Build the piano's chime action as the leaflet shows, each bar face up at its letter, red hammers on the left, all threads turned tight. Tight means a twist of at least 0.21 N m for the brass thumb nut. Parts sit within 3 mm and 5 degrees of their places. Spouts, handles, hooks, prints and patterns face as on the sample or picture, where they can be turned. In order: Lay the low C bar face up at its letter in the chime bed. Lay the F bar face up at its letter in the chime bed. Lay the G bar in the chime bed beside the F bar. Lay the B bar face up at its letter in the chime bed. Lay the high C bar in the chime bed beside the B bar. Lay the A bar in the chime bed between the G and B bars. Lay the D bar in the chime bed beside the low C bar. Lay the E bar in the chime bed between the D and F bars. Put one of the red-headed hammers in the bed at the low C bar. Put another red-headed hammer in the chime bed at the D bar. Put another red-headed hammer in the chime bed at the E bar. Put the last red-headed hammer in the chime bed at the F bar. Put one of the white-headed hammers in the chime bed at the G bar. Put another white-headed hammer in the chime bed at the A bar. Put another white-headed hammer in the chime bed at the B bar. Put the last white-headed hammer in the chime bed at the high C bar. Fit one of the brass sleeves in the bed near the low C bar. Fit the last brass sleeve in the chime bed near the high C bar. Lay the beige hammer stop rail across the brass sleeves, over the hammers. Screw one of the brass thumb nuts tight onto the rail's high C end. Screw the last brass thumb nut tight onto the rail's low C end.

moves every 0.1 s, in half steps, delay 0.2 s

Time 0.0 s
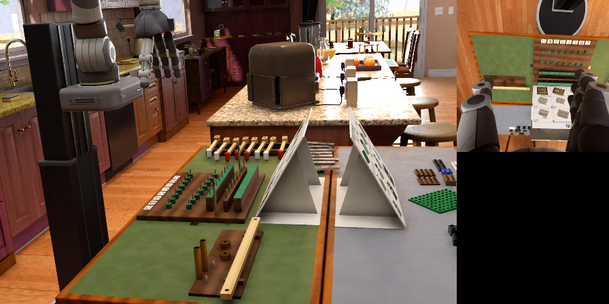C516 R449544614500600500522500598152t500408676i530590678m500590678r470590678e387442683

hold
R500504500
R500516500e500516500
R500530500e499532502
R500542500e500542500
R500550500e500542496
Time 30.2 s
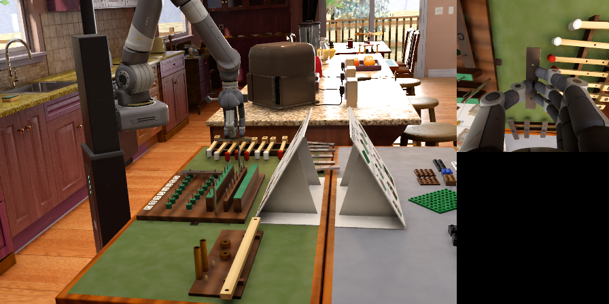C516 R494621742501600500518500598004t500487675i530513678m500513677r470513677e435471736

R437500416
R443502410499502502500
R451504408
R455504405
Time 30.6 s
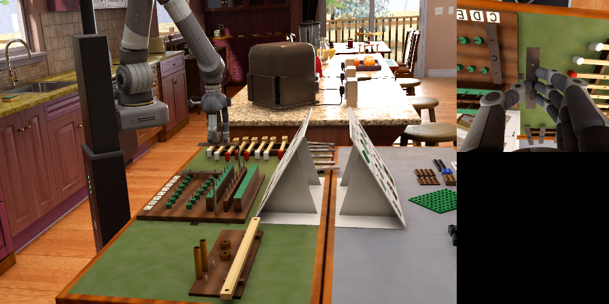C516 R481621726501600500518500598004t500487675i530513678m500513677r470513677e428469736

R460506404
R465508402499502502500
R471510401
R475512401
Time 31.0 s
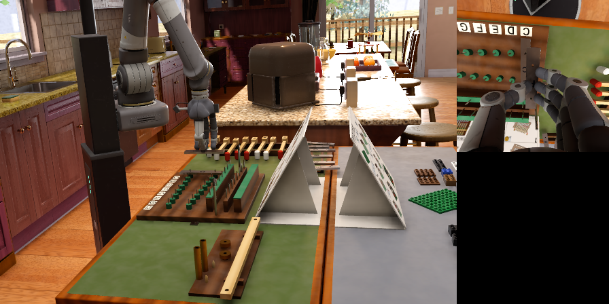C516 R471622706501600500519500598004t500487675i530513678m500513677r470513677e424469730

R480516406e496520438
R484522418e498522439
R488524431
R493528452
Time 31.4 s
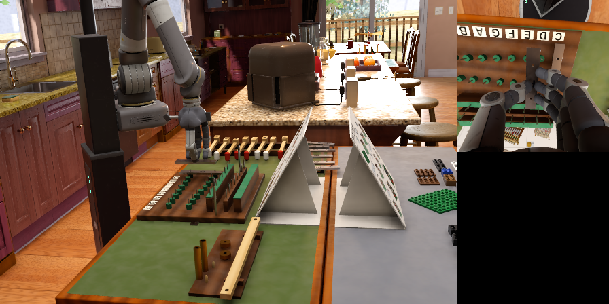C516 R465626682500600501520499598004t500487675i530513678m500513677r470513677e423474714

R497528469
R500522484
R500514496
R500506500
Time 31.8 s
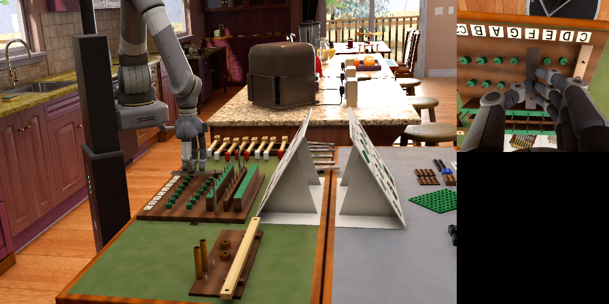C516 R463631673500600500520500598004t500487675i530513678m500513677r470513677e424478707

R500502500
hold
hold
hold
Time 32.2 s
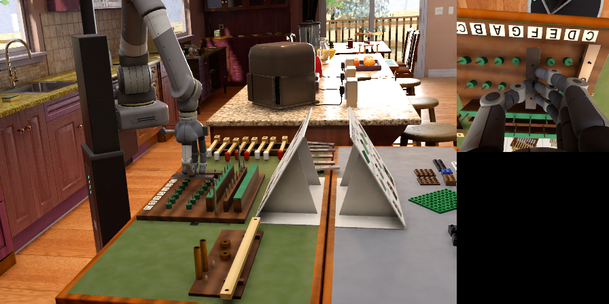C516 R463633672500600500520500598004t500487675i530513678m500513677r470513677e425479705

R501506503
R500512504
R501516503
R500518500
R500518500
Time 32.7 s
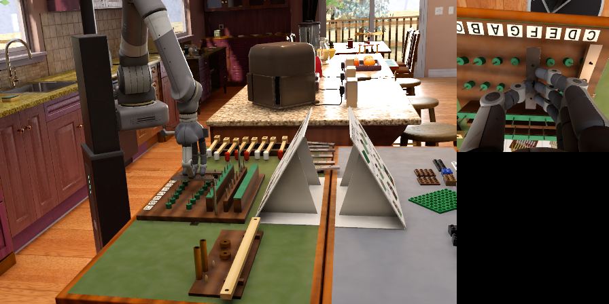C516 R463636672500600500520500598004t500487675i530513678m500513677r470513677e427480704

R499518502
R500514500
R500510500
hold
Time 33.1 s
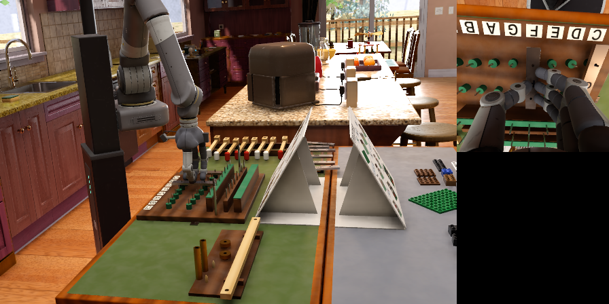C516 R463640672500600500520500598004t500486675i530513678m500513677r470513677e429482701

hold
Rr500495498
Rt500505497i500499499m500499499r500499499
Rt500494500i500506500m500507500r500506500
Rt500487501i500512501m500512501r500512501
Rt500485502i500512501
Rt500490501
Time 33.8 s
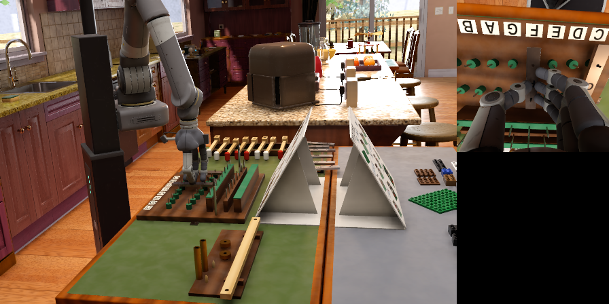C516 R463640672500600500520500598005t500486674i530514677m500514677r470514677e429483701

Ri500503500m500503500
hold
hold
hold
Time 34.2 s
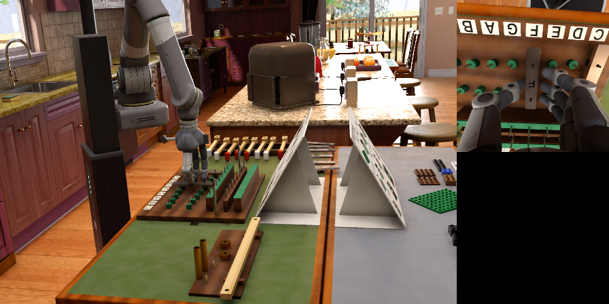C516 R463640672500600500520500598029t500473676i530526678m500525678r470525678e429483701

R500496500
R501486503
R502474508
R509458528
R517446551
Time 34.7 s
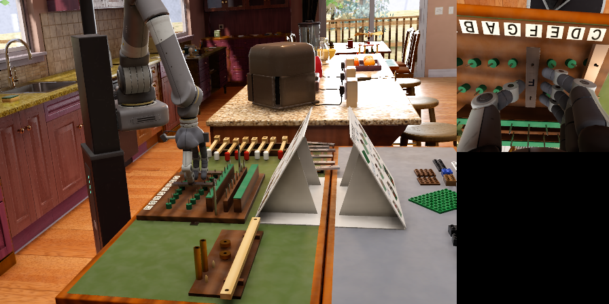C516 R463637673500600500520500598030t500472676i530526678m500526678r470525678e428481703

R526448572
R534458586
R542468593
R546476593
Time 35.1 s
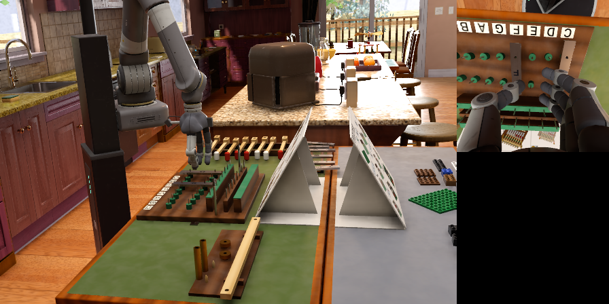C516 R469626688500600499520501598030t500472676i530526678m500526678r470525678e426473718

R552482591
R558486588503498499500
R565490585
R572494580
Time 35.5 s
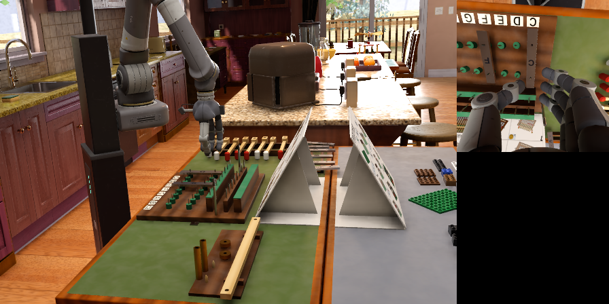C516 R480622708500600499520501598030t500472676i530526678m500526678r470525678e429471728

R578498574
R583500568
R588500559
R592502552501498498500
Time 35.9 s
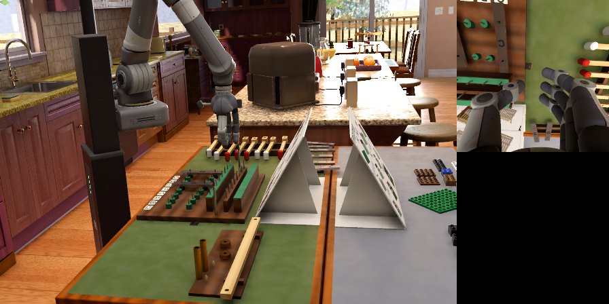C516 R497621724500600500519500598030t500472676i530526678m500526678r470525678e438473730

R596506541
R601508532
R604510524e568542485
R604512515
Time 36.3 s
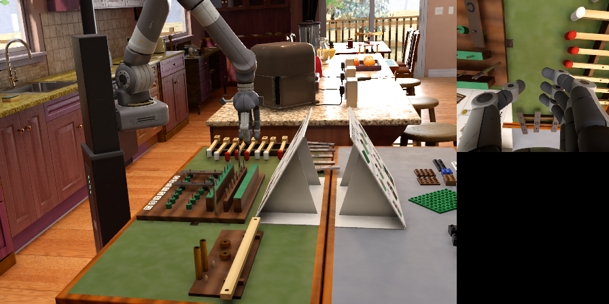C516 R515622733500600500519500598030t500472676i530526678m500526678r470525678e449477730

R604512506501498498500
R606512500
R605514493
R604516487
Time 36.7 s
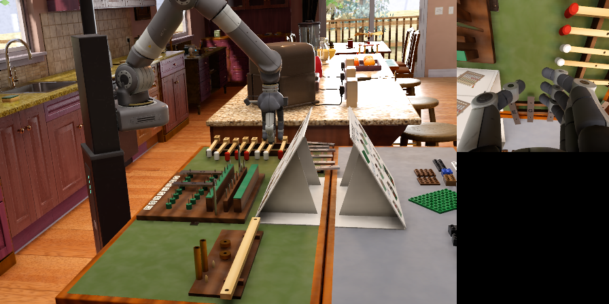C516 R539624736499600500518500598030t500472676i530526678m500526678r470525678e464488727

R598518484
R590518482498498499500
R574518482
R555516483499500497500
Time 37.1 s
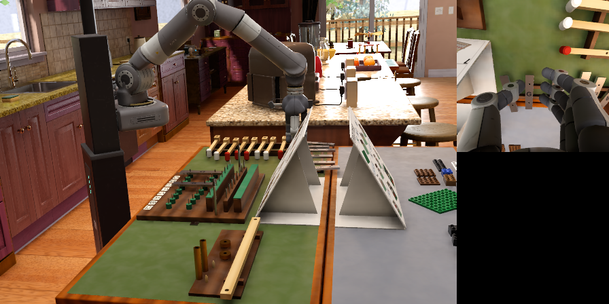C516 R563629732499600500517500598030t500472676i530526678m500526678r470525678e481505726

R534514489
R517510494
R508506498
hold
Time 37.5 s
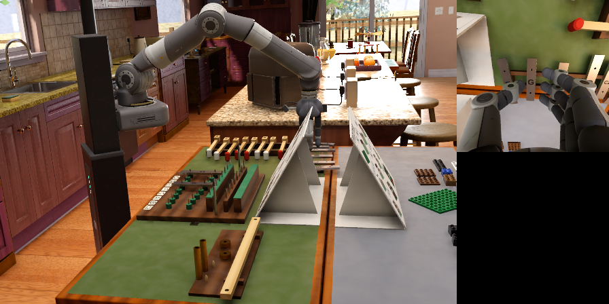C516 R572632730499600500517500598030t500472676i530526678m500526678r470525678e487513726

hold
hold
hold
R507510499t500504500i500495500m500496500r500496500
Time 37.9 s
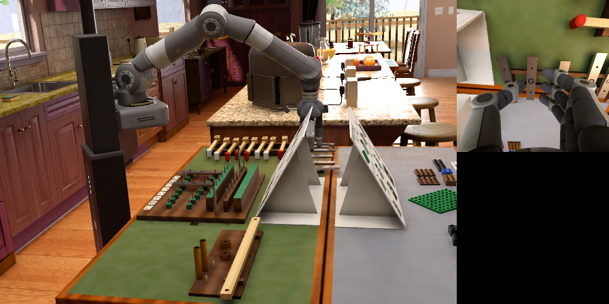C516 R572632730500600500517500598030t500472676i530526678m500526678r470525678e487514726

R513522498t500505500i500494500m500495500r500495500
R518536496500498500500t500505500i500494500m500495500r500495500
R521542496t500505500i500494500m500495500r500495500
R514540499t500505500i500495500m500495500r500495500
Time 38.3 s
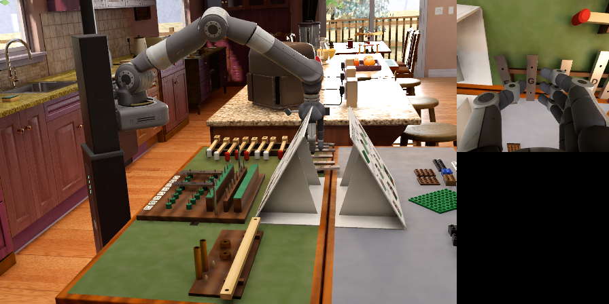C516 R574635729500600500517500599023t500476676i530521678m500522678r470522678e488516726

R507534499t500502500i500499500m500499500r500499500
R503522499t500504499i500497499m500498499r500498499
R500514500t500502500i500499500m500498500r500498500
R500506500t500505498i500496499m500497499r500497499
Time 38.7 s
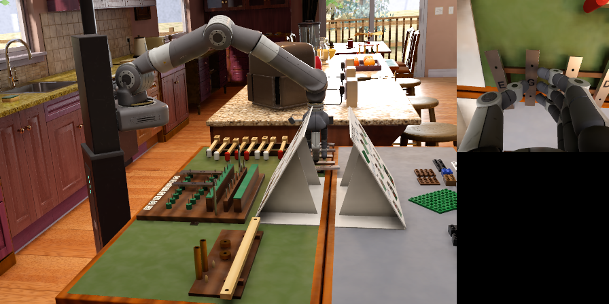C516 R577644729500600500516500599015t500480676i530517678m500518678r470518678e492523726

Rt500509496i500494498m500495498r500495498
Rt500512495i500493497m500493498r500493498
Rt500506498i500496499m500497499r500497499
Rt500507498i500496499m500497500r500496499
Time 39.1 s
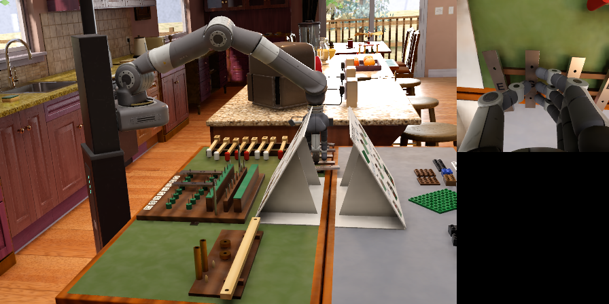C516 R577645729500600500516500599005t500485674i530513677m500514677r470514677e492524726

Rt500509497i500495499m500496499r500496499
Rt500509496i500495498
hold
R500500500
R500498500
Rt500509496
R500494500
R500488500
R500480500
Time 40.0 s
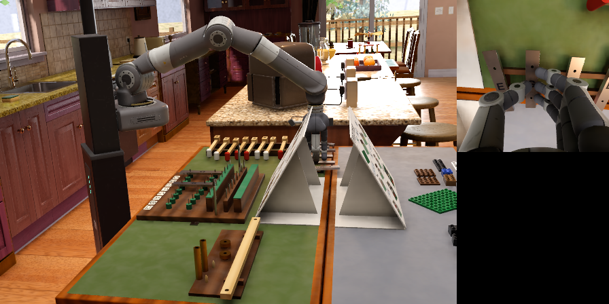C516 R577645729500600500516500599004t500486674i530513677m500513677r470513677e492524726

R500474500
R500476500
R499484502
R500492500
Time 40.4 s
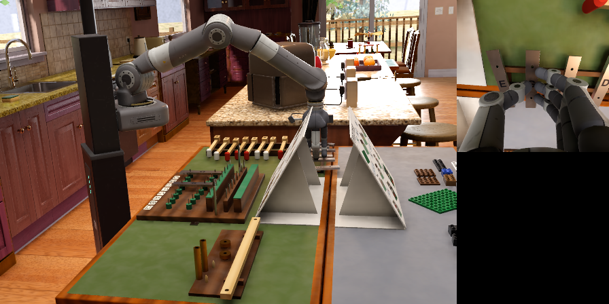C516 R577641729500600500517500599004t500486674i530513677m500513677r470513677e491522726

R500496500
hold
hold
R500486500
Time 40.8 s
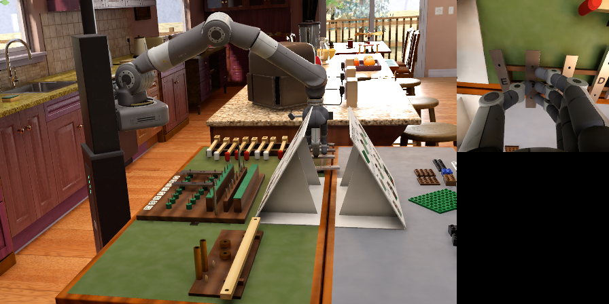C516 R577639729500600500516500599004t500486674i530513677m500513677r470513677e491521726

R495468502500502500500
R482444504500508500500
R466426508500516500500
R447424512500528500500e451424502
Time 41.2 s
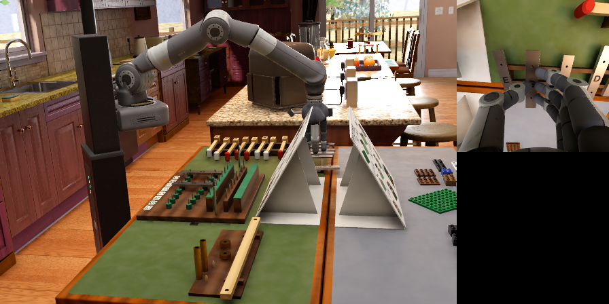C516 R576634729500600500518500598004t500486674i530513677m500513677r470513677e490518727

R432434515500534500500
R427450512501538503500
R428460510501538503500
R431470509501538503500
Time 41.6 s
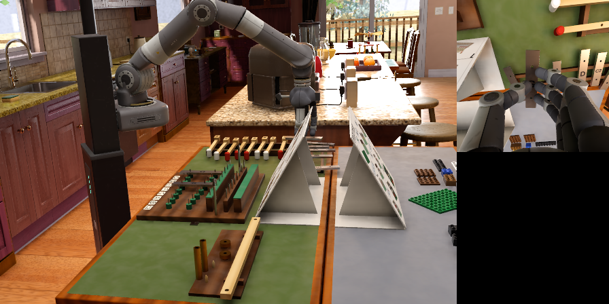C516 R562618732501600500542500591004t500486674i530513677m500513677r470513677e476498728

R432476507501538503500
R433480506500538500500
R434482504500538500500
R434486499501538503500
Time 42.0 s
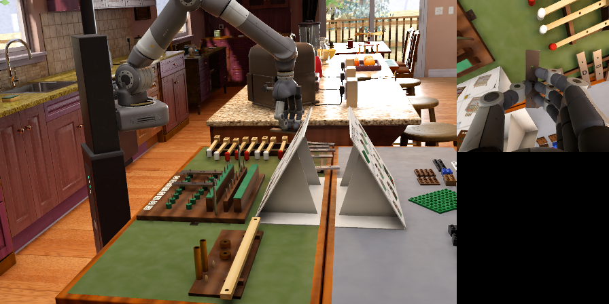C516 R549613734500600500564500577004t500486674i530513677m500513677r470513677e468489731

R437488497501538503500
R438490495499538502500
R438492495500536500500
R439494493502536501500
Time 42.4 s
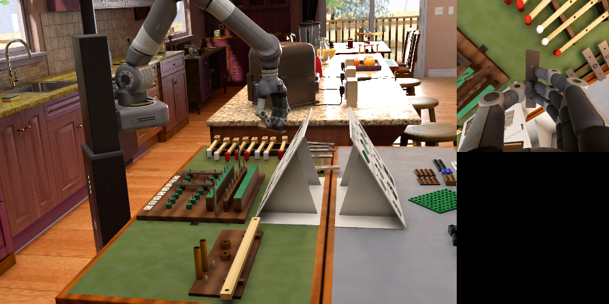C516 R533609733500600500585500552004t500486674i530513677m500513677r470513677e454479736

R442494488501538503500
R443496486499538502500
R444498485500538500500
R445498483500538500500
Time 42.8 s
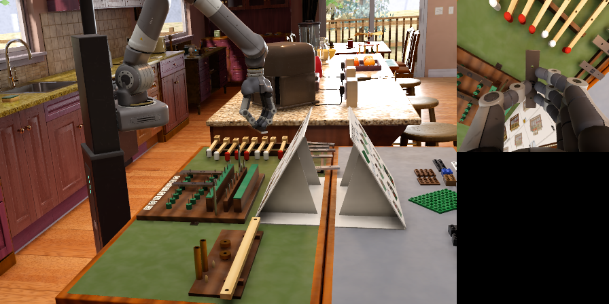C516 R521608731500600500596500529004t500486674i530513677m500513677r470513677e448475738

R447500479499536502500
R448502478501536503500
R449502476502538501500
R451502472500538500500
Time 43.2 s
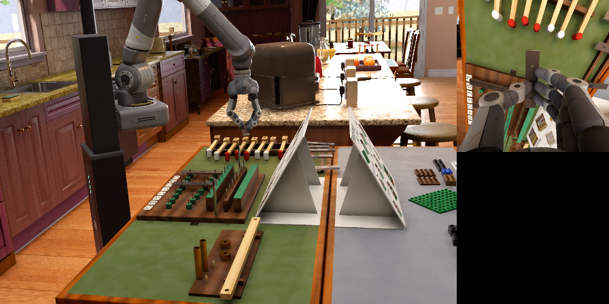C516 R509608728500600500600500501004t500486674i530513677m500513677r470513677e439471741

R452504471499538502500
R455506470499538502500
R454506467499538502500
R455506466500538500500
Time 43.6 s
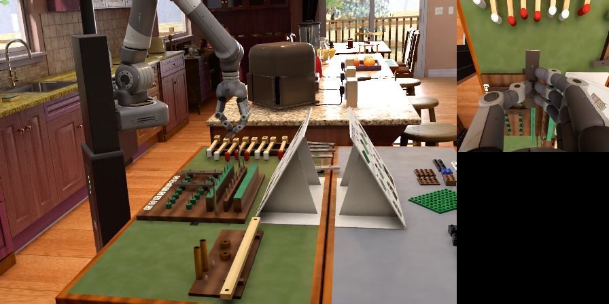C516 R498609721500600500596500471004t500486674i530513677m500513677r470513677e433469742

R456508464500536500500
R458508460499536502500
R462508458500538500500
R463510456500538500500
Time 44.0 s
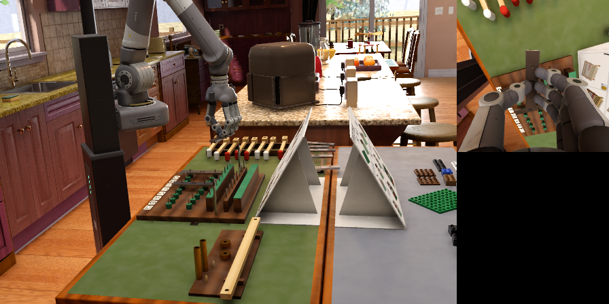C516 R487611712500600500582500443004t500486674i530513677m500513677r470513677e429468741

R462510453499538502500
R463512452499538502500
R466514451498538499500
R467514449498538499500
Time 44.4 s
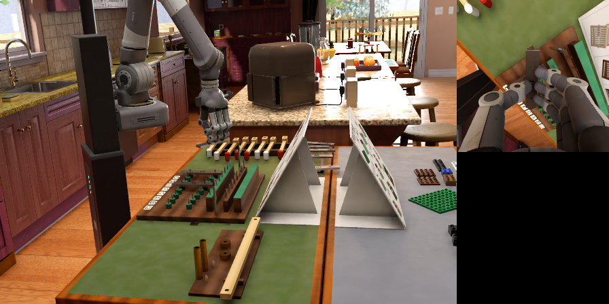C516 R480613704500600500564501423004t500486674i530513677m500513677r470513677e428468740

R466514446499536502500
R470516444499536502500
R472518440500538500500
R471520438500538500500e513512461
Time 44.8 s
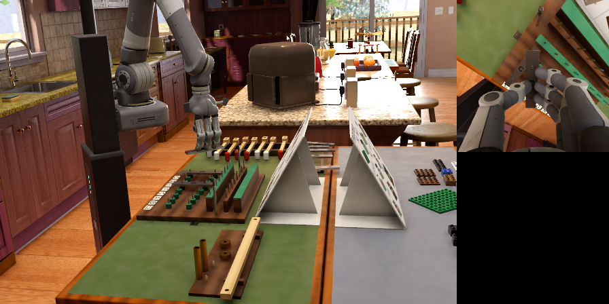C516 R473617692500600500540500408004t500486674i530513677m500513677r470513677e430469736

R472522436498538499500
R475524435498538499500
R477526434499536502500
R478530433499536502500
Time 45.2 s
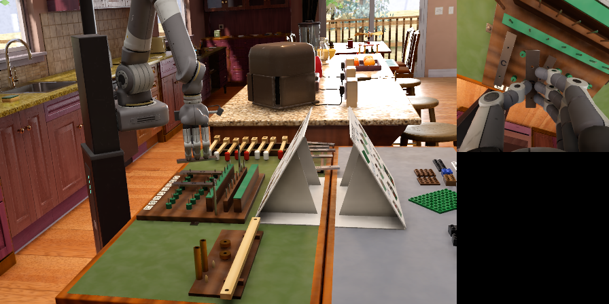C516 R466622677500600500508500400004t500486674i530513677m500513677r470513677e434473725

R481534436498534499500
R485534450498526499500
R489530466498518499500
R495524481498510499500
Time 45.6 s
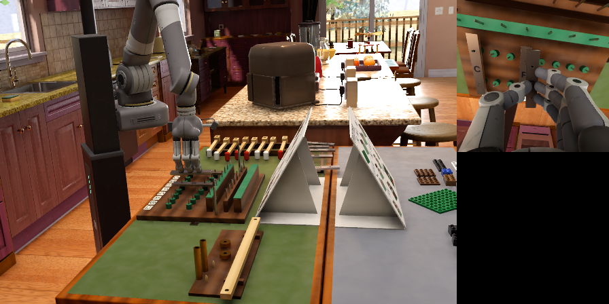C516 R462629664500600500485500401004t500486674i530513677m500513677r470513677e439478717

R498516492
R499506497
hold
hold
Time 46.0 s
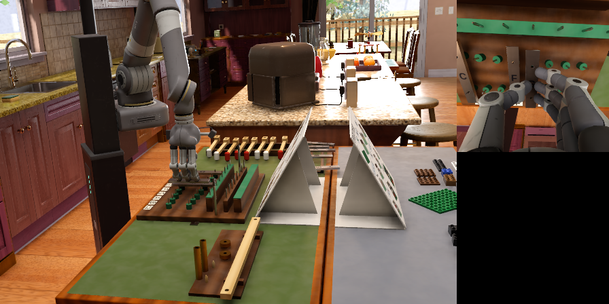C516 R461633660500600500479500402004t500486674i530513677m500513677r470513677e442481711

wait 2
R500506500
R500514500
R500516500
R500516500
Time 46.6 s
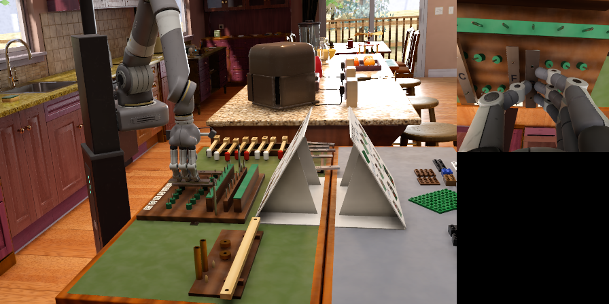C516 R461634660500600500479500402004t500486674i530513677m500513677r470513677e442482711

R499518502
R500518500
R500514500
R500508500
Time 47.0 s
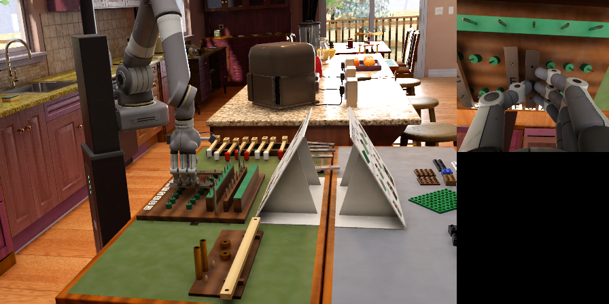C516 R461638661500600500479500402004t500486674i530513677m500513677r470513677e444484707

R500504500r500496498
hold
R500500500
hold
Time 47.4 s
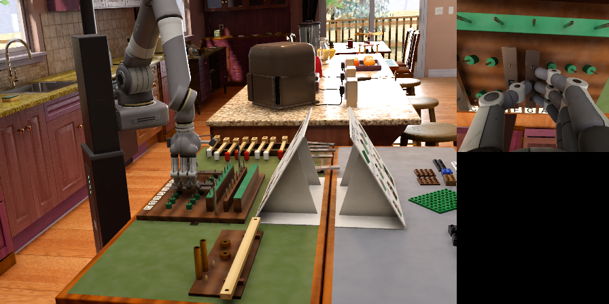C516 R461640660500600500479500402004t500486674i530513677m500513677r470513677e444485707

hold
Rt500504498i500499499m500500499r500500499
Rt500494500i500507500m500507500r500507500
Rt500487502i500512501m500512501r500512501
Rt500486502i500512501
Rm500507501
hold
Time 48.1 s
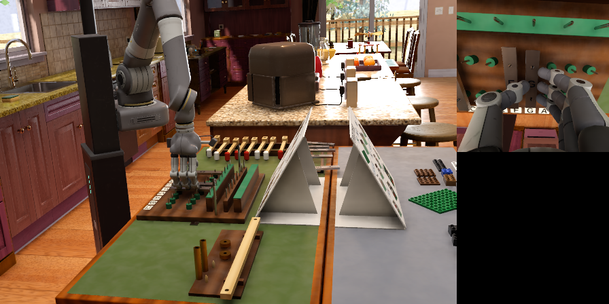C516 R461640660500600500479500402019t500479675i530521678m500521677r470521677e444485707

Rt500498500
hold
Ri500502500
R500496500
R502486501i500503500
R504472505i500501500
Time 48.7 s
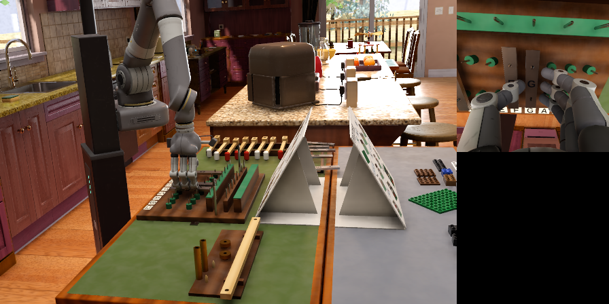C516 R461640660500600500479500402029t500473676i530524678m500525678r470525678e444485707

R514450512
R528432520
R548428534
R562434544i500499500
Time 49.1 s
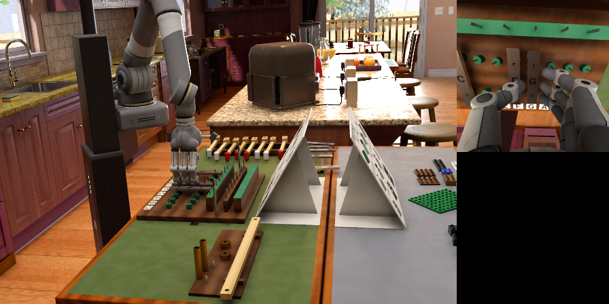C516 R463632662500600499479500402030t500472676i530526678m500525678r470525678e442479715

R574444551
R580454554
R583462556
R584468559
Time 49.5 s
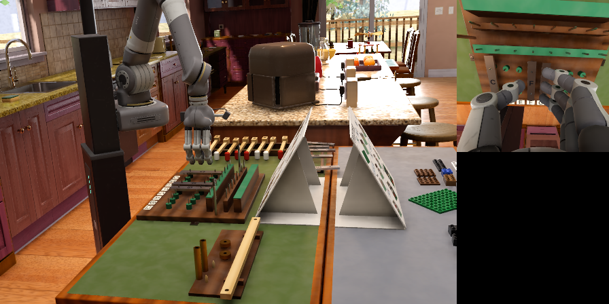C516 R475619670500600499479499402030t500472676i530526678m500525678r470525678e441475726

R586474560e512500523
R587478561502498501500
R587484561
R587488561
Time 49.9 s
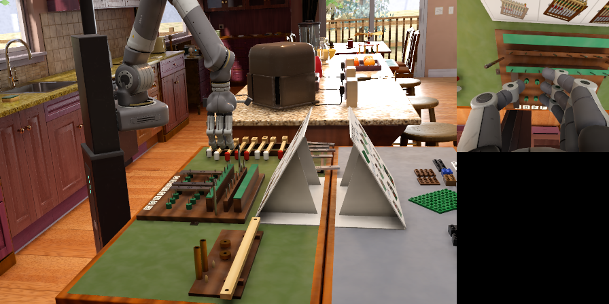C516 R494612683500600499479499402030t500472676i530526678m500525678r470525678e443474733

R587490561
R587492561501498498500
R589494562
R587498561
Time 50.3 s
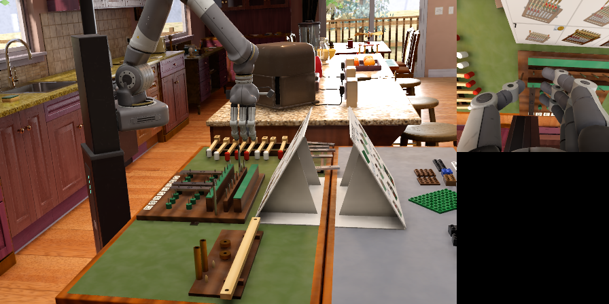C516 R516608698499600500480500402030t500472676i530526678m500525678r470525678e452477739

R587502561
R587504561
R587506561e548532513
R589508562499498497500
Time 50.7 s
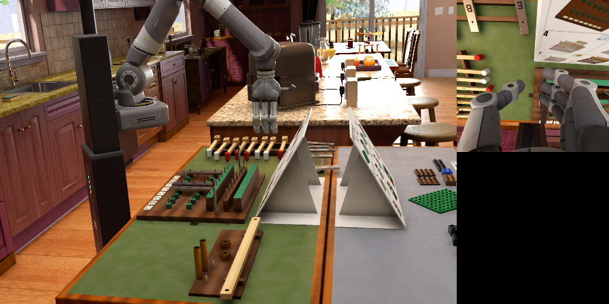C516 R533608710499600500480500402030t500472676i530526678m500525678r470525678e460481742

R587512561
R586516563
R586522560
R585526557
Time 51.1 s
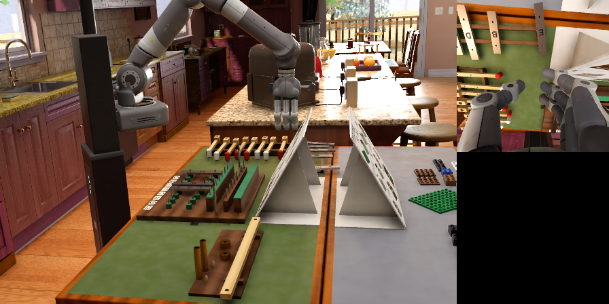C516 R552610724500600500481500402030t500472676i530526678m500525678r470525678e471489746

R585530557
R582536558501498498500
R573546550
R563554543
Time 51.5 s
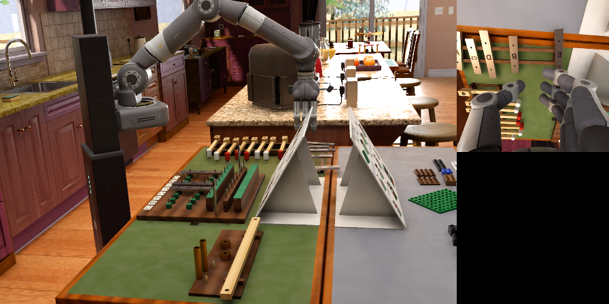C516 R571615737499600500481500402030t500472676i530526678m500525678r470525678e484503752

R545554530
R527548517
R512534507
R505522503
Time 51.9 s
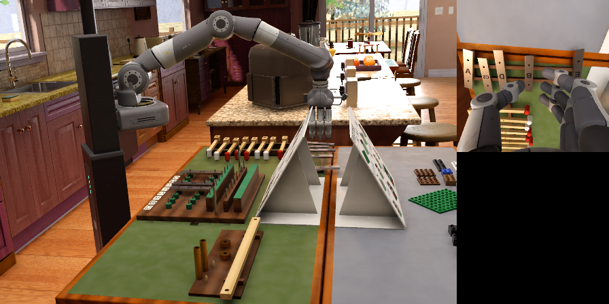C516 R586628747499600500482500402030t500472676i530526678m500525678r470525678e495522755

R502512501
hold
hold
hold
